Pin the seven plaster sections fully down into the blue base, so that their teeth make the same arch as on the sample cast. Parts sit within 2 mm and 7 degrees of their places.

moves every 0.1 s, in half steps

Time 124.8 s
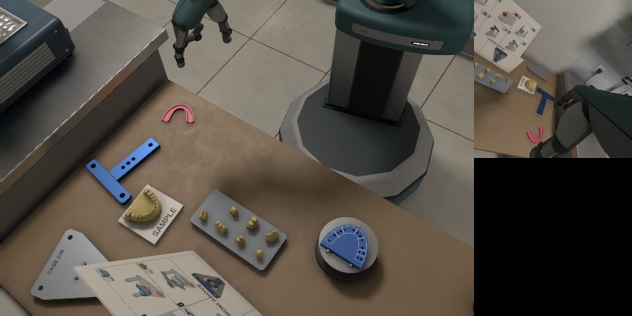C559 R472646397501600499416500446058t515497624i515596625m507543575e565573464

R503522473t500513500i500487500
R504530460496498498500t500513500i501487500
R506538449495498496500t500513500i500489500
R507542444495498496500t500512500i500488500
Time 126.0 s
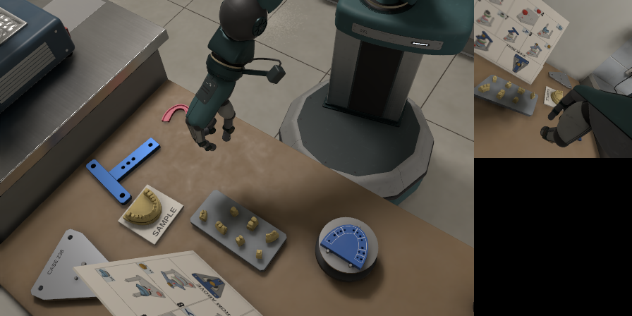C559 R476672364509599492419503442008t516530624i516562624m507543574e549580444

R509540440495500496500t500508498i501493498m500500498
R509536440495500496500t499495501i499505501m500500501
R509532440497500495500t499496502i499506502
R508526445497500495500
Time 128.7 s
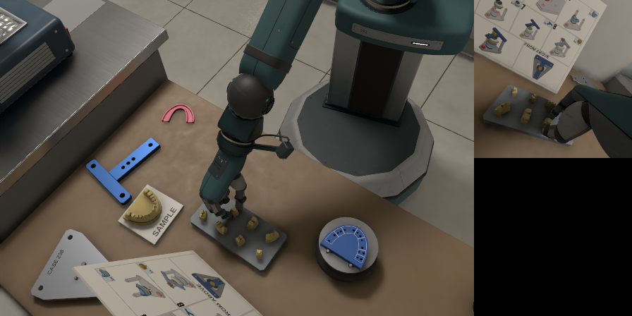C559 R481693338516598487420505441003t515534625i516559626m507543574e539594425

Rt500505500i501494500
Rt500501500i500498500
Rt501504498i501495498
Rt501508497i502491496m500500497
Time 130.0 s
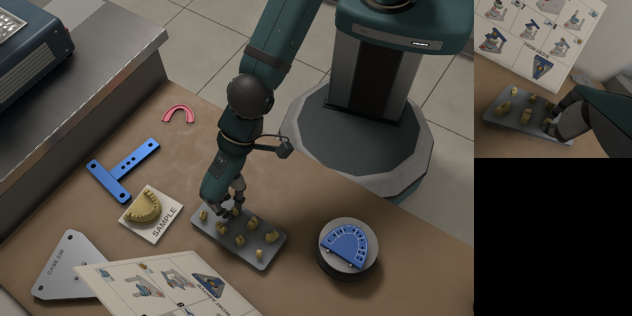C559 R481693338516598487420505441000t515536624i516557626m507544566e539594425

R500494500m500501497
R500488500
R502480499
R511472495500498500500
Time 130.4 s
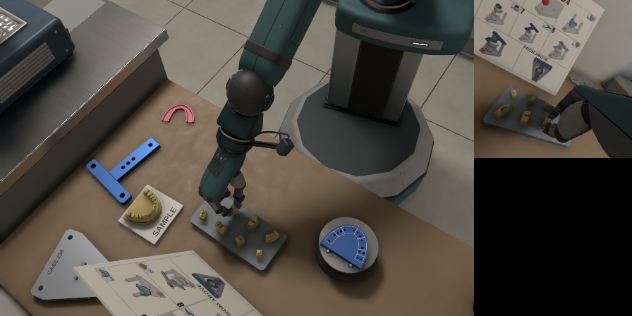C559 R481690338516598487420505440000t515536624i516557626m507545563e540594425

R528464487500496500500
R549456475500492500500
R569448463500488500500
R584444455499484498500
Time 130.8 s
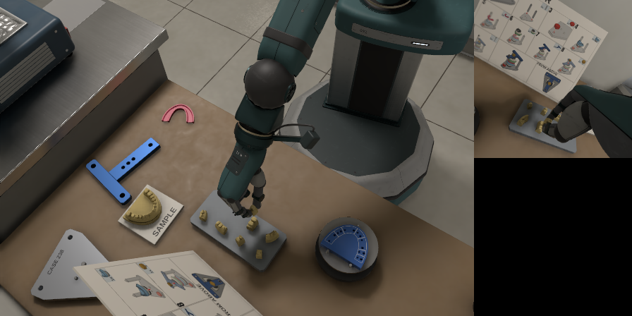C559 R493680332517598488424505435000t515536624i516557626m507545563e546590427

R588446455499484498500
R590458453499484498500
R590476451499484498500
R590490451499484498500
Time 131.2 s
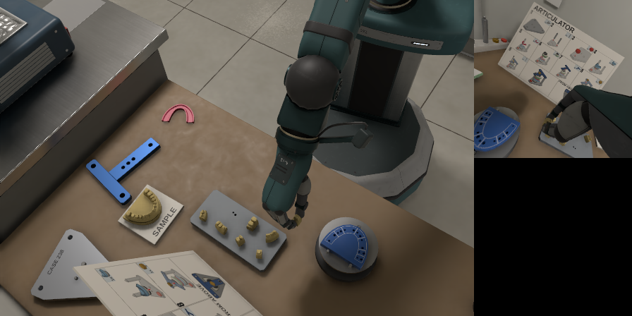C559 R511672322519598490433505426000t515536624i516557626m507545563e553587426

R591496452497484500500
R590500453497484500500
R586502456499484498500
R572510463500486500500
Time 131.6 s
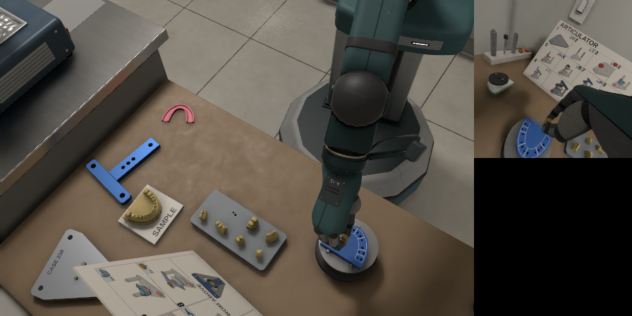C559 R527672314520598491441504420000t515536624i516557626m507545563e558588422

R550522474
R528526485499496498500
R513522494
R504512499
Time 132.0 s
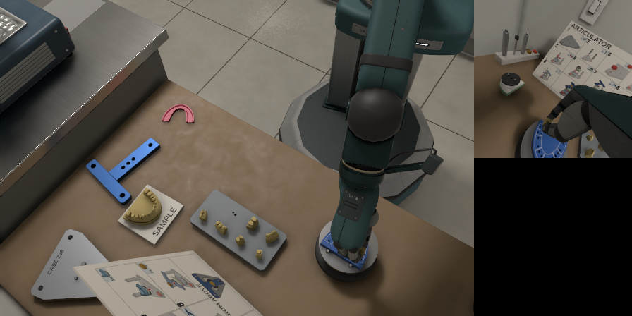C559 R534677311521597491444505417000t515536624i516557626m507545563e560590419

hold
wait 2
Rt502509497
hold
hold
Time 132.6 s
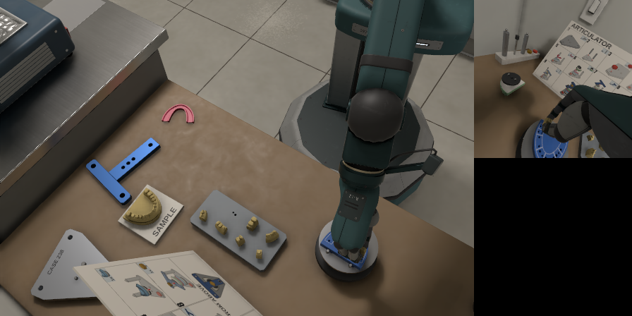C559 R534677311521597491444504417000t516536624i516557626m507545563e560591419

R502504499496500501500
R502508499493502500500
R502512499
R500514500
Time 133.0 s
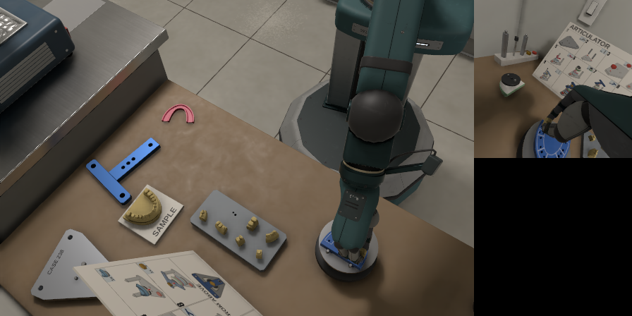C559 R535679310521597488444502417000t516536624i516557626m507545563e560590419

R500512500
R500506500
hold
R500502500
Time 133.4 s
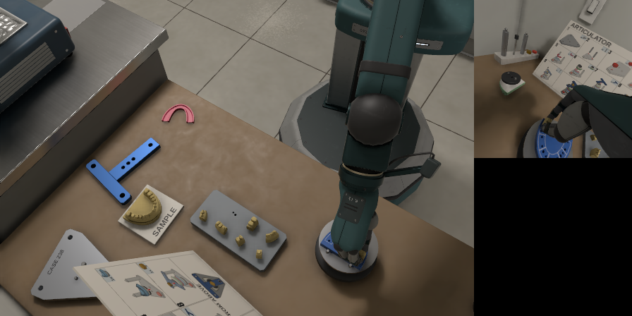C559 R534680310521597488444502418000t516536624i516557626m507545563e560591419

hold
hold
hold
R500504500
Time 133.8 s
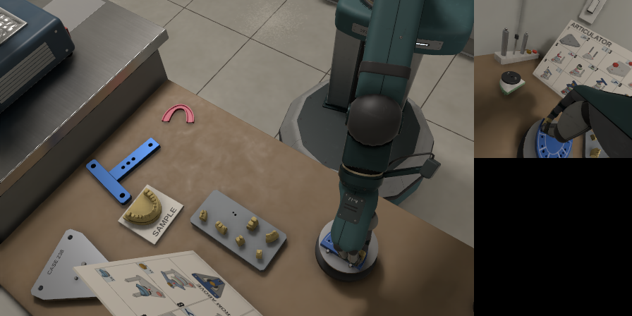C559 R534680310521597488443502418000t516536624i516557626m507545563e560591419

R500508500
R500508500
R500506500
hold
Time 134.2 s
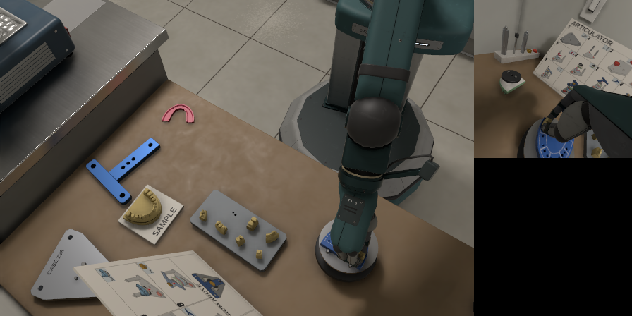C559 R534682310521597488443502418000t516536624i516557626m507545563e559591418

hold
hold
Rt501504499i501494498
Rt500499500i500499500
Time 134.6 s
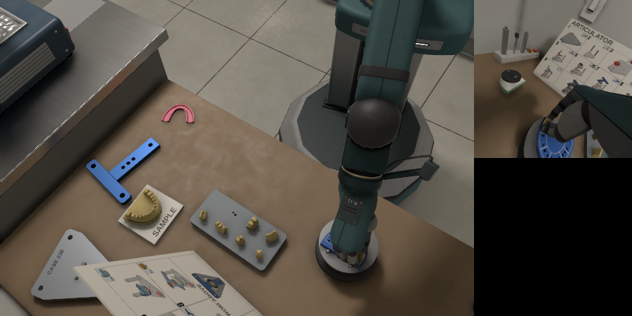C559 R534682310521597488443502418000t516536624i516557626m507545563e559591418

Rt500498500i500502500
Rt500496500i499504500
Rt500495500i499507500m500500502
Rt500495500i499506500m500497504
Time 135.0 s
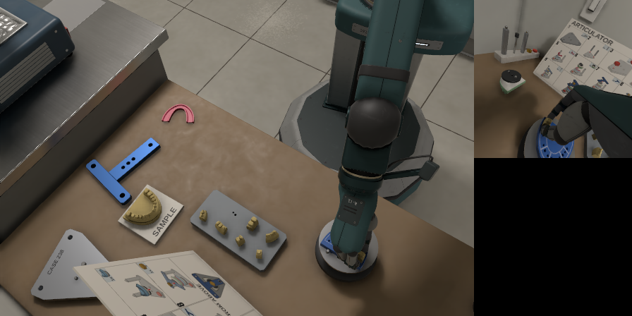C559 R534682310521597488444502418006t516532624i516561626m507545563e559591418

Rt500498500i500503500m500499507
Rm500500504
Rm499500503
Rm499500502
hold
Rt499499500m500500502
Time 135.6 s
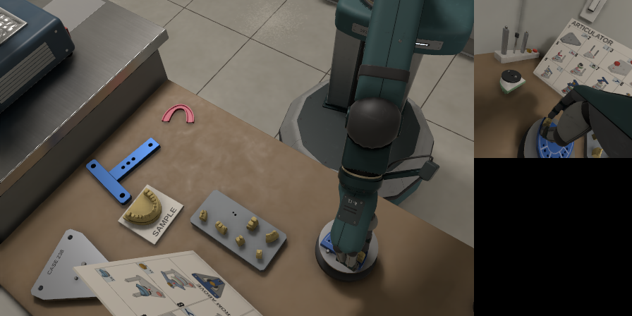C559 R534682310521597488443502418009t516530624i516565626m506543571e559591418

Rm500500502
R500494500m500500502
R500484500m500500502
R494472502
R483464504500502500500m500501502
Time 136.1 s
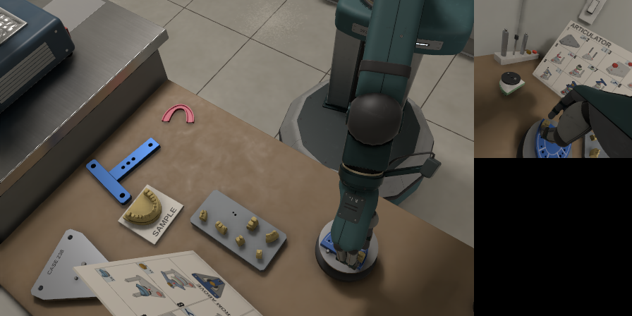C559 R534680310521597488443502418010t515529624i516565626m506543573e560591419

R461468511501506502500
R435484519501510502500
R414496524500512503500
R404500527500514503500
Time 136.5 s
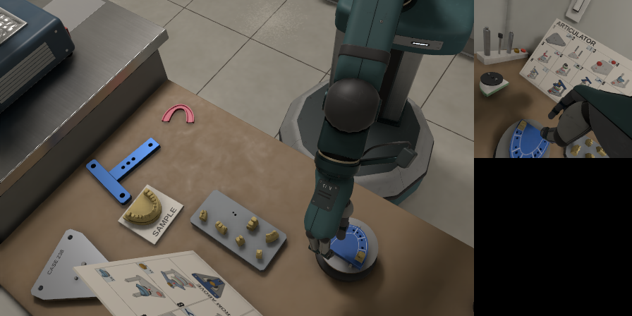C559 R524675313519597487439501421010t515529624i516565626m506544574e556590422

R399500527501514502500
R398500529502514503500
R398500529502514503500
R398500529501514502500
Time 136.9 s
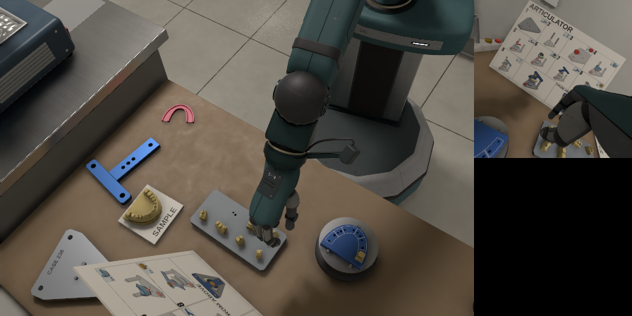C559 R501675319516598486430501428010t515529624i516565626m506544574e549592422

R396502530501514502500
R396504530502512503500
R398514529501512504500
R398532529500512503500
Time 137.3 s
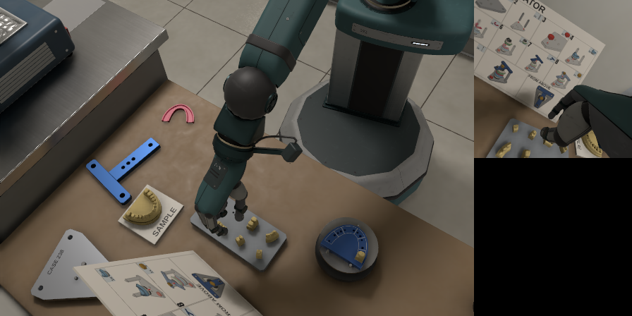C559 R479676325513598486424501435010t515529624i516565626m506544574e540596422

R403542530501512502500
R411540527501510502500
R431532520501508502500
R453522514
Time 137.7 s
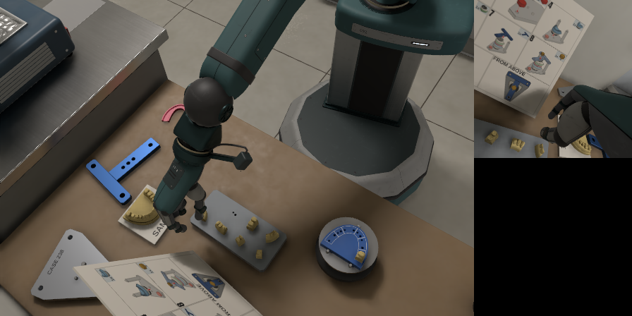C559 R461684329511598486419501441010t515529624i516565626m506544574e531604420

R473512510500504503500
R489504505498502501500
hold
hold
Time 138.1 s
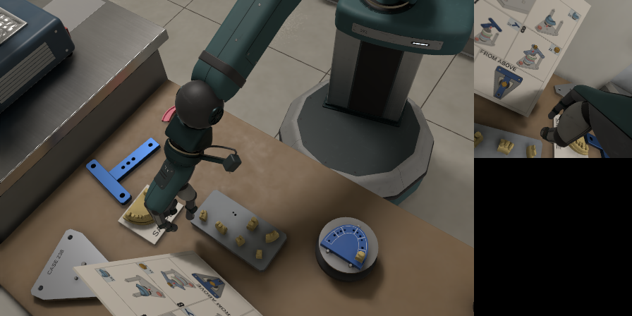C559 R457686330510598486418500443010t515529624i516565626m506544574e529606420

hold
hold
R500514500t500504501i500494500
R499528498
R499540498t500505500i500493500
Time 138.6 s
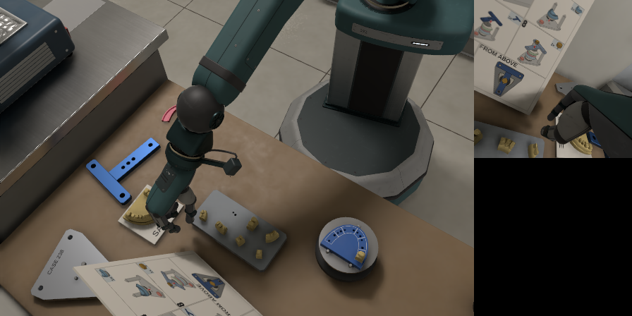C559 R457689330510598486418500443006t515531625i516561626m506544574e529607419

R502544499t500504499i500497499
R502536499t501506498i501494498m500500499
R500520500t500503500i500499500m500500499
R501510502t500502499i500497499
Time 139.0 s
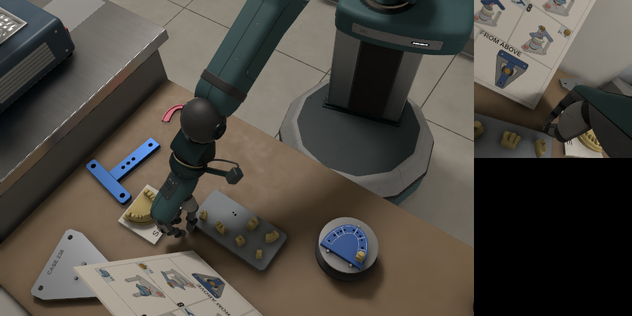C559 R457696330510598486418500443000t515537624i516556625m506544574e528609418

Rt500504498i501494498m500500498
Rt501508498i502491497m500500497
Rm500500497
Rt500502500i500499500m500500497
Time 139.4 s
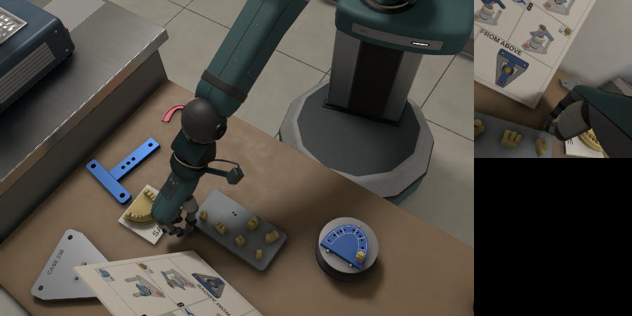C559 R458696330510598486418500443000t516540623i517551624m506544571e528609418

R502500506t500496501i499505501m500500503
R506500513t500497501i499505501
R511498522m500499503
R513500528t499497501m500500501
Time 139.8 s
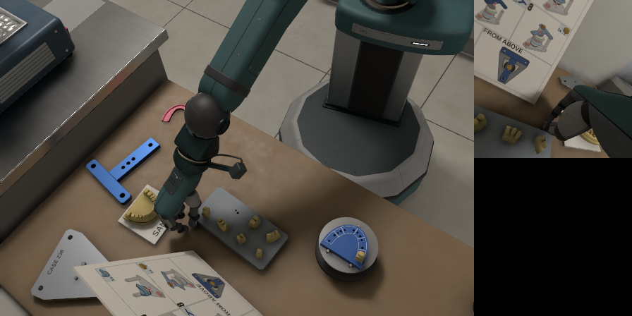C559 R459696333510598486418500443000t516539624i516556625m506543574e529607419

R515500531500502500500t499497501m500500501
R516500530t498496501
R518500529
R517500527t498496501
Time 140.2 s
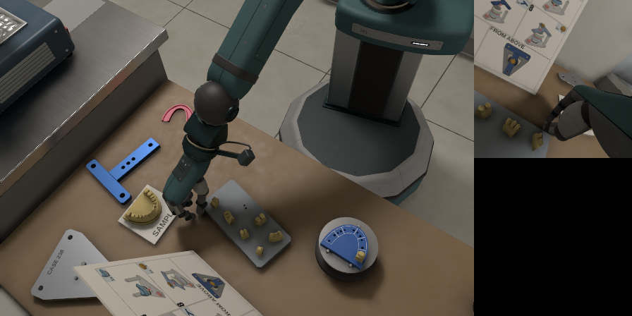C559 R462696339509598485417500444000t516538624i516556625m506543574e531602423

R516500523
R513500518t499496501
R508500511
R505500507t499497501
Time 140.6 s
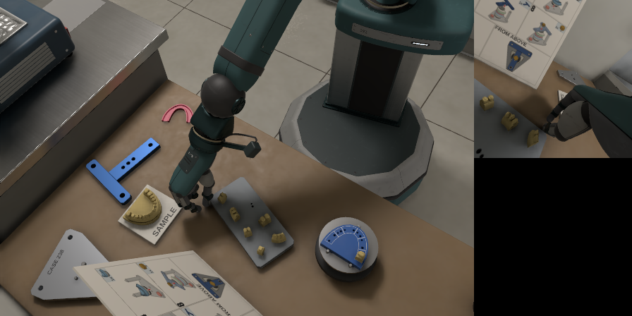C559 R465696343509599486417500444000t515537624i516556625m506543574e533599425

R501498502
R499496498
R498496497
R499498498
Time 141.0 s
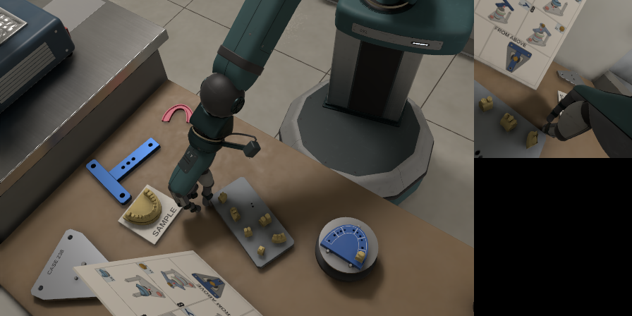C559 R464696343509599486417500444000t514535625i516556625m506543574e533598425

Rt500499500
Rt501501500
R500498500t501494500i499506501
R500486500t501490499i499510500
R503472500499502498500i499509500
R516458498498502497500t500493500
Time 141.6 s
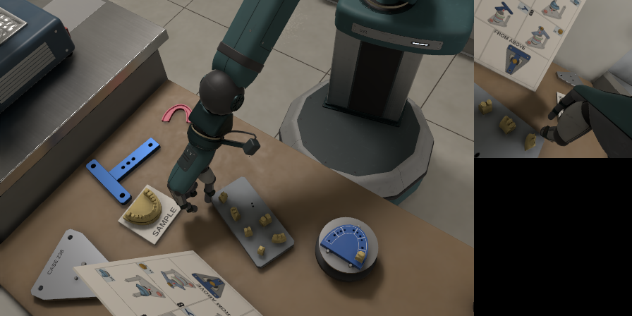C559 R465694343510599486417500444009t515530624i516563625m506544575e533597426

R534452493495502496500t500498500
R562464488491506491500
R587484485489508488500t500501500
R595496482488508486500
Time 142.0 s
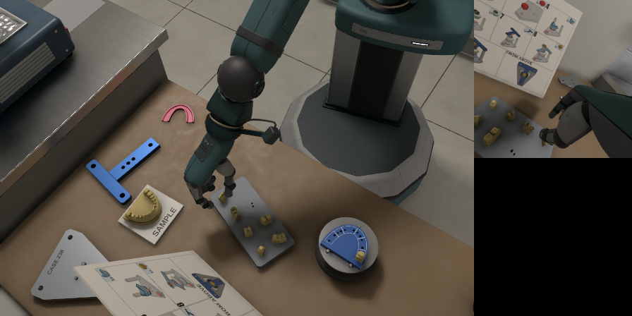C559 R477685341514597479415501447014t515526624i515566625m506544575e541591429

R589500481491508487500
R568502486493504490500
R543502491495502493500
R523502494
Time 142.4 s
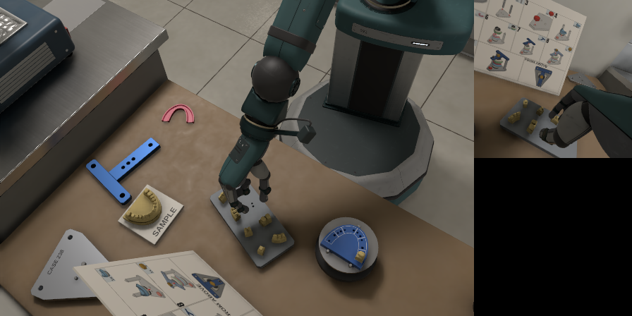C559 R492686338520594473413504450014t515527624i515566625m506544575e547588430

hold
hold
hold
hold
R507500490499500498500
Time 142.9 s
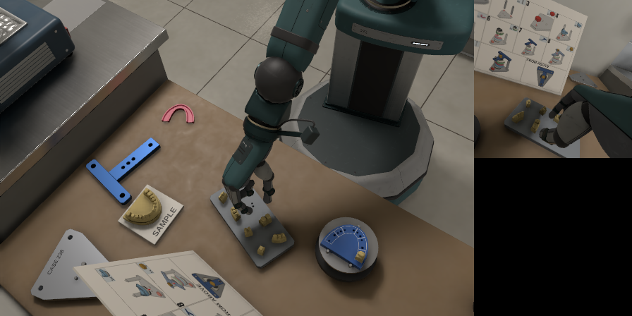C559 R493686337521594473413505451014t515527624i515566625m506544575e547587430

R515502480496500498500
R517514478496500498500
R513526484496502498500
R506530491
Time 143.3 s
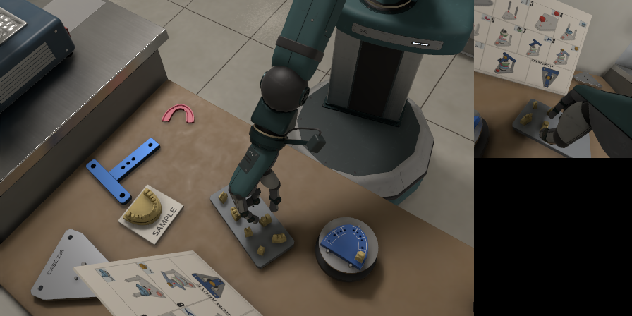C559 R495688334522593471413505451014t515527624i515566625m506544575e547589427

R502526496
R502518499
R500512500
hold
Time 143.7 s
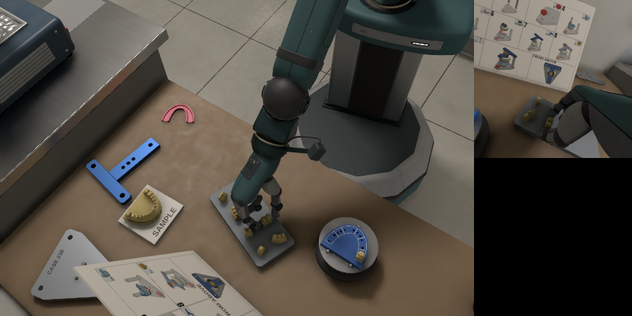C559 R496693333522593470413505451014t515527624i515566625m506544575e546591425

hold
hold
Rt500505500i500495500
hold
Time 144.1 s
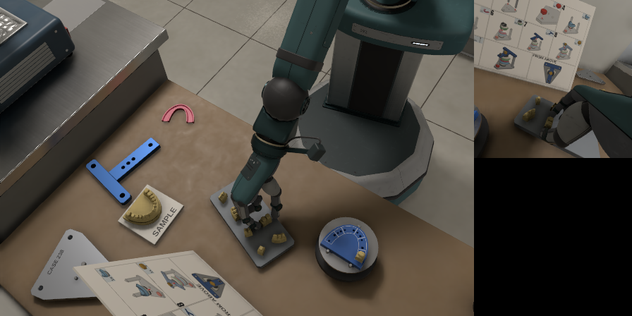C559 R496693333522593470413505451014t515527624i515566625m506544575e546591425

Rt500505500i500495500
Rt500501500i500499500
Rt500504498i501495498m500500499
Rt500508497i501491497m500500497
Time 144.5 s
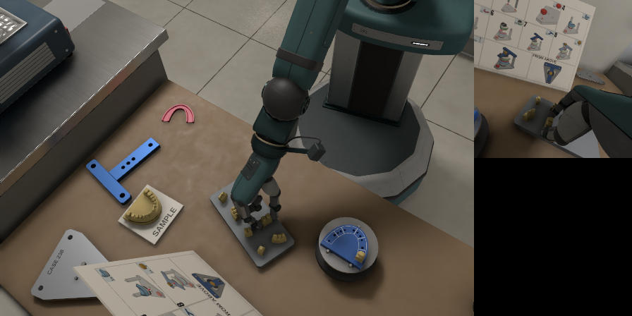C559 R496693333522593470413505451008t515530624i516562625m506544574e546591425

Rt501510497i502490497
Rm500500497
Rm500500497
Rm500500497
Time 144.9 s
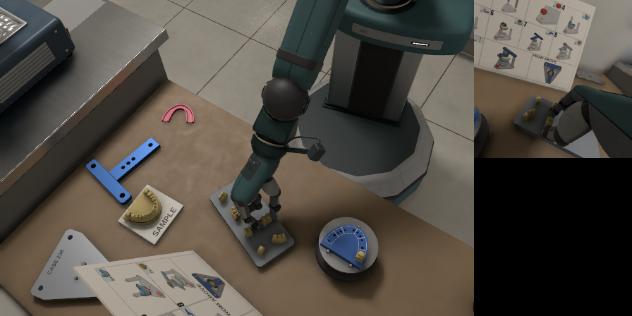C559 R496693333522593470413505451008t515531624i516562625m506544570e546591425

Rm500500497
hold
Rm500500497
hold
R500496500m500500497
R500490500
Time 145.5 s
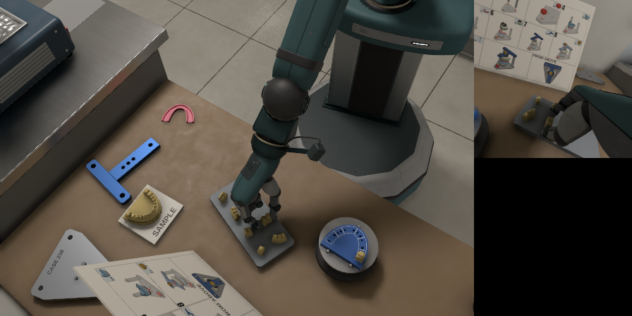C559 R496693333522593470413505451008t515531624i516562625m507544566e546591425

R503484500m500500497
R506476498500498500500
R519468492500496500500
R536462482500494500500
